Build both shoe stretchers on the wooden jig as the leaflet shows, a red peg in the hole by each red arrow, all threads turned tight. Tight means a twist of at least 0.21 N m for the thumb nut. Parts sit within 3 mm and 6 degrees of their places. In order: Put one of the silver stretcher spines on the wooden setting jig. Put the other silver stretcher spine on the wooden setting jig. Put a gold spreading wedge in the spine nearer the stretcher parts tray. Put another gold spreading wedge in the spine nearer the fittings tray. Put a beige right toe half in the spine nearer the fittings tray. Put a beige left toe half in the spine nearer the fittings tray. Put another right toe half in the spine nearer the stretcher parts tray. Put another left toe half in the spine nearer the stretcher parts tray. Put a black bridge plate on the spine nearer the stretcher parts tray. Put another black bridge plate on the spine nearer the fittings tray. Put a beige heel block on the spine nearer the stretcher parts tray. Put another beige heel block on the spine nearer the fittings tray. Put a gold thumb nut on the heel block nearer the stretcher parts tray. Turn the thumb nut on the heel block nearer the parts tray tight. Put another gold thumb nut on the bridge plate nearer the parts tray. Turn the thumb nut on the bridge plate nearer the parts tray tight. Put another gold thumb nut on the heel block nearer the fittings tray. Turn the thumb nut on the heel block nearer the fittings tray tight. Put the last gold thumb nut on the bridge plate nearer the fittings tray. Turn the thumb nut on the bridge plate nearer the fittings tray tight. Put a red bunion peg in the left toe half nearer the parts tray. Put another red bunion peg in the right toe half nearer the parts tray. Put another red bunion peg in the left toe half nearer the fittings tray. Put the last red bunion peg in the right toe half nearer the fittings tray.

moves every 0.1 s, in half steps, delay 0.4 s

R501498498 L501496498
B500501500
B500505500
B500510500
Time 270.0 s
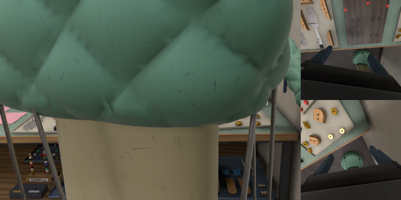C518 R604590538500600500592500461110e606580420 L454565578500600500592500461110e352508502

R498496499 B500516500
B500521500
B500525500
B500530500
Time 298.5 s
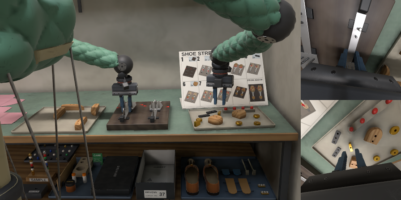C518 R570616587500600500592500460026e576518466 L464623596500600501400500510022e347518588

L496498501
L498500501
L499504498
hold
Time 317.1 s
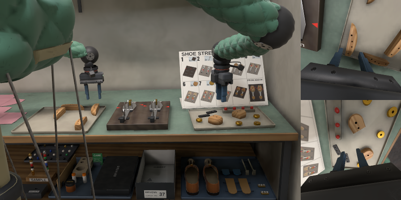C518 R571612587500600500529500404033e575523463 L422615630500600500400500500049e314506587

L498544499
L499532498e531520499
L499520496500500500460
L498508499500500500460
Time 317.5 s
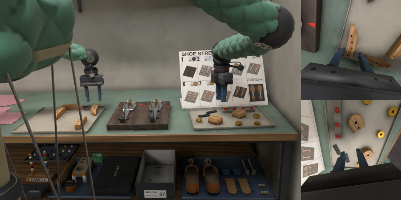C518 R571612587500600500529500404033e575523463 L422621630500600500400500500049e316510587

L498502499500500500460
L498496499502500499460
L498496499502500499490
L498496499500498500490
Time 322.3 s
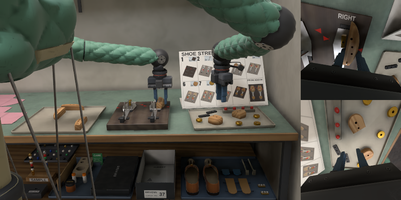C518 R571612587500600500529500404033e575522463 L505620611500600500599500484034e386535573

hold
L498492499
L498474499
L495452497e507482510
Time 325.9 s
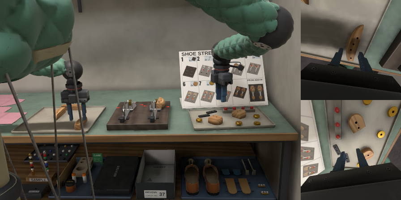C518 R571612587500600500529500404033e575523464 L413625575500600499600500494047e292534561

hold
L499496498500500500460
L499496498500500500460
L499498498500500500460
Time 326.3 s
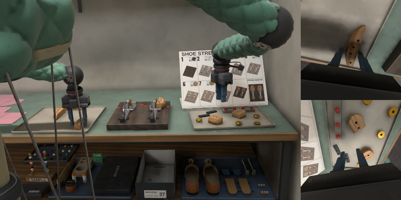C518 R571612587500600500529500404033e575523464 L413628575500600500600500493047e293535560

L498498499500500500463
L498494499
L498474499
L500448500
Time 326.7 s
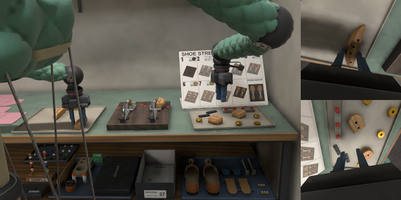C518 R571612587500600500529500404033e575523464 L413628575500600500600500493035e293535561

L505418503
L516402506e508472529
L543414519e540482538
L572438533e572500541
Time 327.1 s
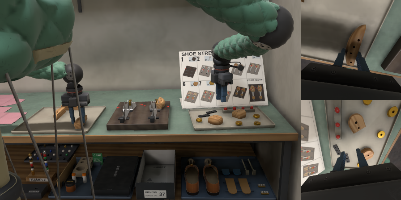C518 R571612587500600500529500404033e575523464 L413622575500600500600500493034e292533561

L593464542500498500500e597514540
L601482546
L598492544
L598494542
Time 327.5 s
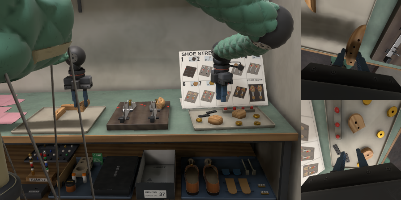C518 R571611587500600500529500404033e575523464 L422605580500600500600500493034e298530568

L598494544
L596496545500498500500e613506523
L597496547e614502521
L599496546e617500516
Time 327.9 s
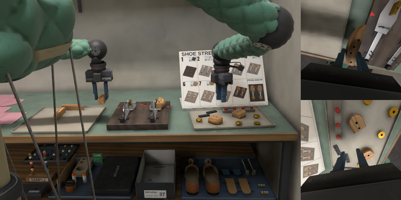C518 R571612587500600500529500404033e575523464 L444603590500600500600500494034e319533574

L601498546e618498512
L596498545e618496505
L596502545501498498500e621494500
L587508541
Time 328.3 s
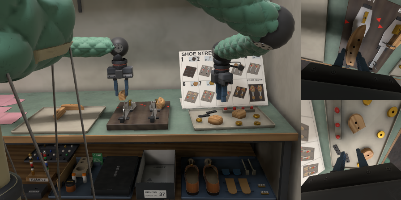C518 R571612587500600500529500404033e575523463 L466603600499600499600501495034e342534578

L561518530
L536524517
L512516505
L498502501502500499500
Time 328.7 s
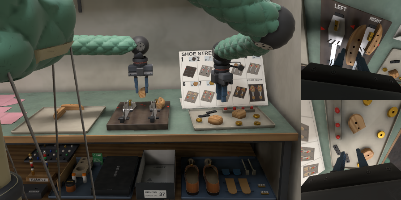C518 R571612587500600500529500404033e575522463 L487605610500600499600500496034e365533579

hold
L496498499
hold
hold
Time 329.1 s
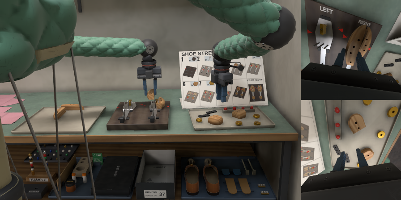C518 R571612587500600500529500404033e575522463 L493608612500600500600500496034e371533578

L498502499501498504500
L496508499504496507500
L498508499
L498506499
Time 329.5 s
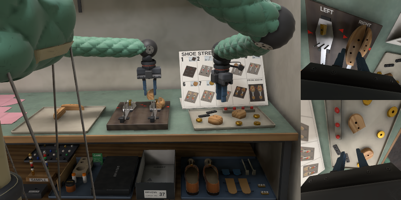C518 R571612587500600500529500404033e575522463 L493609612500600500600500496034e371533578

L498506499500500500500
L498508499
L498516499
L498526499
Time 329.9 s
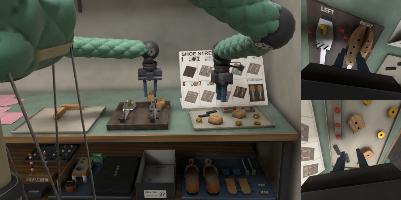C518 R571612587500600500529500404033e575522463 L492611612496600502600504498034e373534577

L498528499
L498524499
L498516499
L498510499
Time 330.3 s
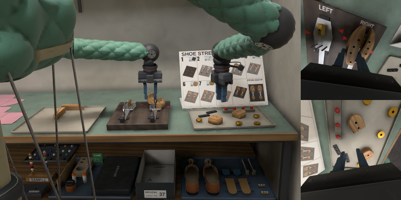C518 R571612587500600500529500404033e575522463 L492615612496600501600504498034e374535576

hold
hold
hold
L498502499500500500510
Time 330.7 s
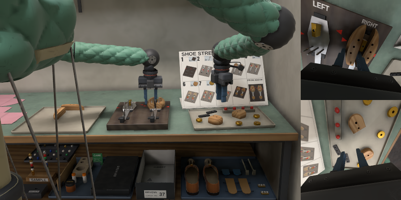C518 R571612587500600500529500404033e575522463 L493620613496600502600504498034e375537574

L498502499500500500503
L498500499
L497484497e518490505
L495470497
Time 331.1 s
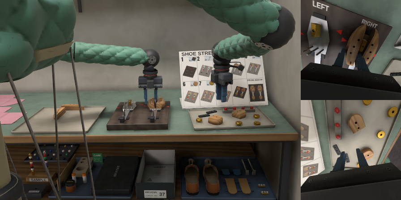C518 R571612587500600500529500404033e575522464 L493620613496600502600504498040e375537574

L496464499
L499468498
L506478500
L513488500500502500540
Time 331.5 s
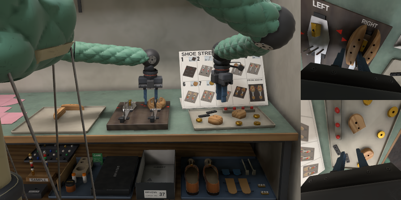C518 R571612587500600500529500404033e575523463 L492618612496600502600504498037e375535576

L519496501499508496540
L523498502496514493540
L520500503496510495540
L513502500499504498500
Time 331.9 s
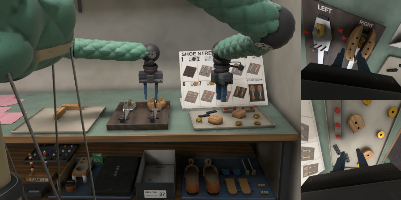C518 R571612587500600500529500404033e575523463 L494613613496600502600504497040e376534576

L504508499
L498510499
L498512499
L498514499
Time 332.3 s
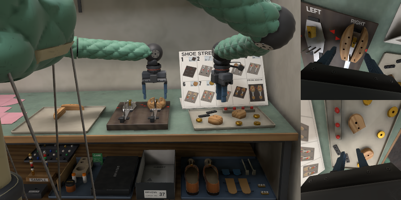C518 R571612587500600500529500404033e575522463 L499614613499600500600501490102e379534576

L498516499
L498514499
hold
L498498499
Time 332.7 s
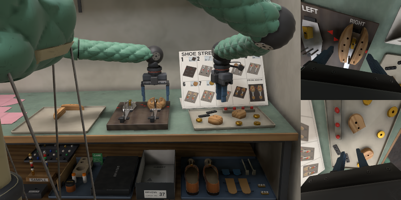C518 R571612587500600500529500404033e575522463 L499617613499600500600501490102e380535575

L498496499500500500477
hold
hold
hold
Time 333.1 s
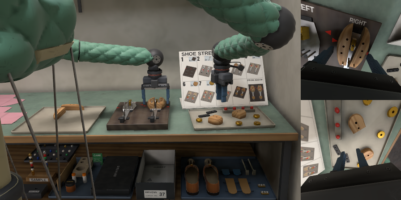C518 R571612587500600500529500404033e575522463 L499620613499600500600500490102e381536574

L496496499501500498512
hold
L498496499500500500500
hold
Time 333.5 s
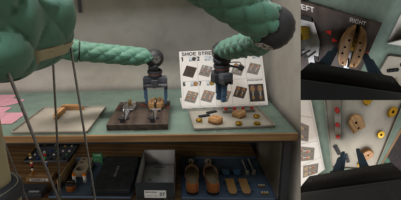C518 R571612587500600500529500404033e575522463 L499620613499600500600501490081e381536574

L499492498
L498476499
L494454500e508482512
L475434501e485476521
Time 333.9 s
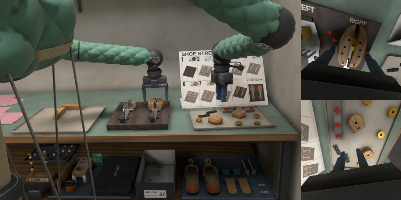C518 R571612587500600500529500404033e575522463 L499620613500600500600500490093e381536574

L452428501e462480521
L424448503e440488517
L404476505500500500491e424496512
L390492507e415500508
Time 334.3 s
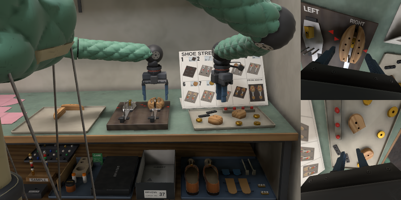C518 R571612587500600500529500404033e575523463 L497611613500600500600500490093e376533577

L392496507498500501481e418500503
L393498506e419498501
L395498505498500501490
L392498507
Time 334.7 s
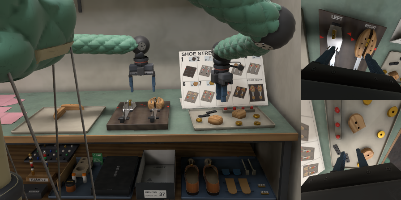C518 R571612587500600500529500404033e575522463 L478604615500600501600500490089e356531581

L390498507500500500490
L389500505e418486491
L392498507500500500495
L392498507
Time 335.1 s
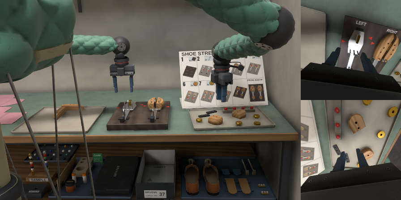C518 R571612587500600500529500404033e575523463 L456604616500600500600500490064e335530580

L393500504
L393498506
L392496508e428474483
L392498507e430472483
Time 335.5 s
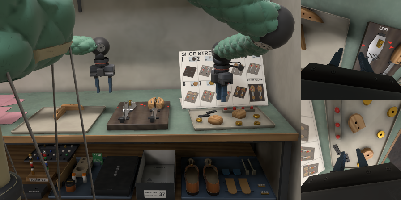C518 R571612587500600500529500404033e575523463 L432604618500600500600500490049e313526577

L393498506e434474480
L393504504e436478475
L397508505e443478475
L404524505
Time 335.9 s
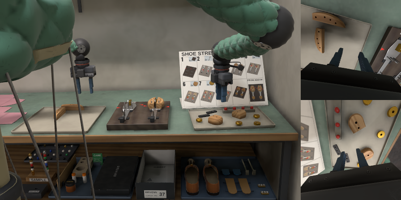C518 R571612587500600500529500404033e575523463 L409604620500600500600500490049e294521572

L414538504
L444544502
L475538499500502500500
L493520498
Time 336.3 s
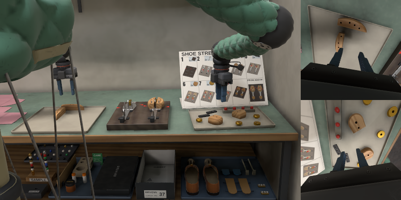C518 R571612587500600500529500404033e575523464 L387607621500600500600500490049e279515565

hold
hold
hold
hold
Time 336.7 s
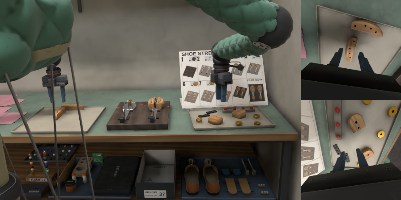C518 R571612587500600500529500404033e575523464 L379615622500600500599500489049e275516562

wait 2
L502498499
hold
L501496498
hold
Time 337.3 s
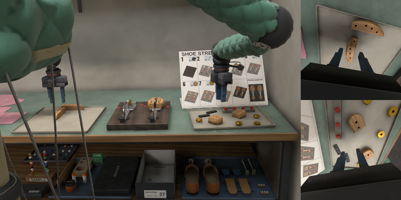C518 R571612587500600500529500404033e575523464 L379615622500600500599500489049e275515562

hold
L501518496
L501538496
L501548496
L500542500
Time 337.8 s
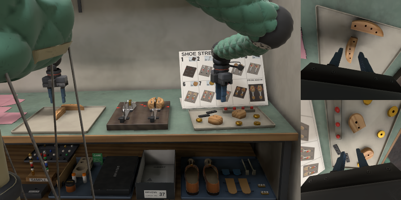C518 R571612587500600500529500404033e575523464 L379615622500600500599500489049e276516562

L499532498e525518507
L499520498501500502460
L501506498500500500460
L501500496500500500460
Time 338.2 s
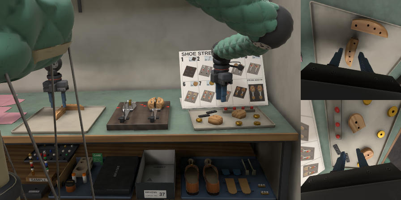C518 R571612587500600500529500404033e575523464 L379624622500600500599500489049e278520562

hold
L499496498
L499476498
L499450498
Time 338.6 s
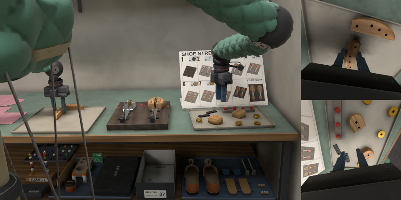C518 R571612587500600500529500404033e575523464 L379628622500600500599500489035e279521562

L504420499500508500500
L512404499500522500500
L543414496500548500500e522474531
L572438491500572500500e548490542
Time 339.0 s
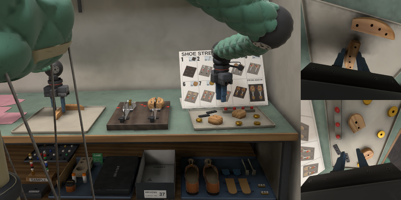C518 R571612587500600500529500404033e575523464 L379625622500600500599500489034e278519562

L591460492500586500500e568502547
L591480492500588500500e576510547
L591488492500588500500e582512545
L593494490500588500500e586512544
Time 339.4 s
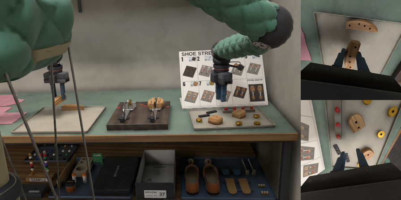C518 R571611587500600500529500404033e575523464 L386607621500600500593500463034e279512567

L593494490500588500500
L591496490500590500500
L589496491502588499500
L593496490502590499500
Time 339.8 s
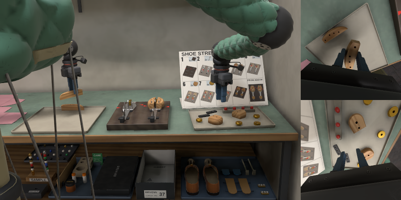C518 R571612587500600500529500404033e575523464 L405604620500600500551500414034e294514575

L591496492500588500500e600498536
L590496493500586500500e599494534
L591496492500588500500e600494529
L591498490500590500500e603496524
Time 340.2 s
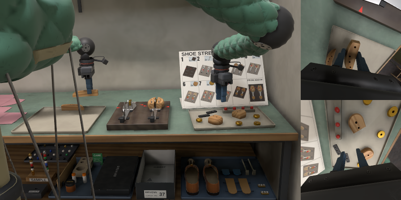C518 R571612587500600500529500404033e575523463 L426603618500600500486500401034e311514583

L591494492501590498500e602494520
L589498491501588498500
L587502491500586500500
L579510494500582500500
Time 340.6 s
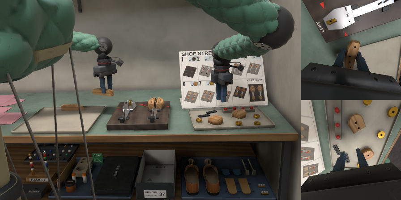C518 R571612587500600500529500404033e575523463 L446604617499600500428499431034e330512589

L561518495502564499500
L532524497501538498500
L512514497499520498500
hold
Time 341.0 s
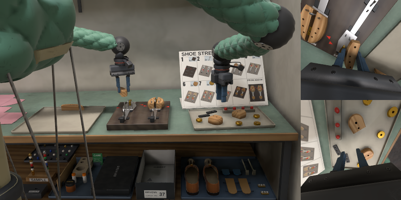C518 R571612587500600500529500404033e575523463 L466604615499600500400499490034e349511591

hold
hold
L499498498
hold
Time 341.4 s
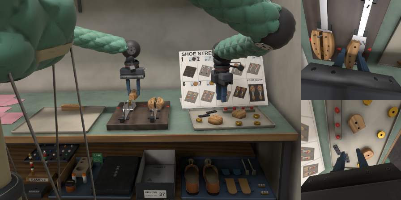C518 R571612587500600500529500404033e575523463 L473609615500600500401500516034e354512591

L498498499
L496498499
hold
hold
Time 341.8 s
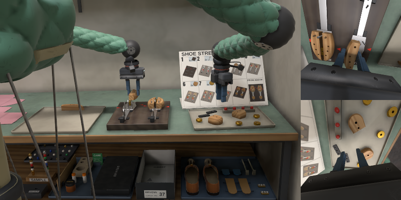C518 R571612587500600500529500404033e575523463 L473609615500600500401500516034e355512591

hold
hold
L498502499499502496500
L497506497498504492500
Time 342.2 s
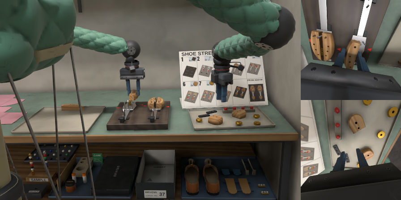C518 R571612587500600500529500404033e575523463 L473609615500600500401500516034e354512591

L495506497
L496504499
L498506501
L499510498e522506496
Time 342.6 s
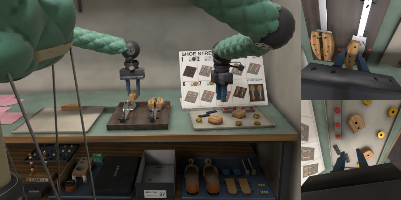C518 R571612587500600500529500404033e575523463 L473610614502600499402503518034e353513590

L498518499
L498524499
L498526499
L498524499
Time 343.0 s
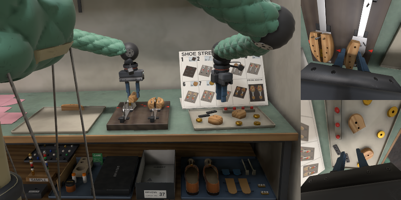C518 R571612587500600500529500404033e575523463 L473612614503600499402503518034e353514590

L498516499
L498508499501500498500
L498502499
hold
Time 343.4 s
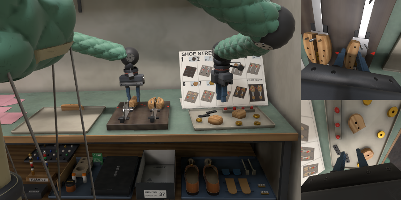C518 R571612587500600500529500404033e575522463 L472618615503600498402503518034e355517589

hold
L498502499500500500510
L498502499500500500507
hold
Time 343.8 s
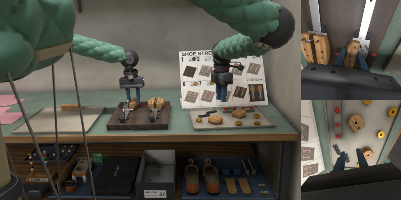C518 R571612587500600500529500404033e575522463 L473619615504600499402504518034e355517588

hold
L498492499
L497472497
L495450497500498500500
L476430505500486500500
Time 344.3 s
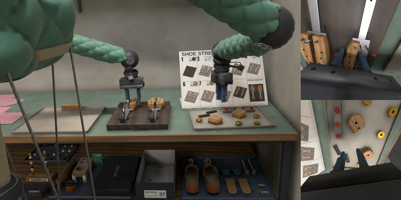C518 R571612587500600500529500404033e575523463 L472620615504600499402504518041e355518588

L451428512498474501500e462470513
L423448522498460501500e442478507
L403474530498448501503e429492498
L390494530498444501500e424502491
